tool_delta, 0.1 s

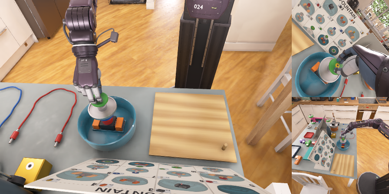R -162 395 350, 0 100 0, 2 0 -100, 19, tips 13 24 104, 20 55 105, 6 56 105, -8 34 53, -18 34 48. Base. Camera 1433, -5 76 65, 100 6 0

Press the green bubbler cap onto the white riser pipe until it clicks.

R500500500500500500503t500498500i500501501m500502500r500499502l500499502 B500500500
